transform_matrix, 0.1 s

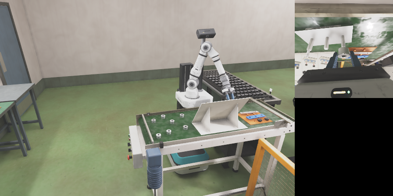R 379 270 99, 61 7 -79, -10 99 1, 40. Base. Camera 1935 -857 932, -90 17 -41, 20 98 -3
matrix: -0.789 -0.101 0.606 0.379 -0.076 0.995 0.067 0.270 -0.610 0.007 -0.792 0.099; gripper: 0.040
base: 0.000 0.000 0.000

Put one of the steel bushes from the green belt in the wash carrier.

matrix: -0.788 -0.102 0.607 0.378 -0.076 0.995 0.068 0.269 -0.611 0.007 -0.792 0.086; gripper: 0.027
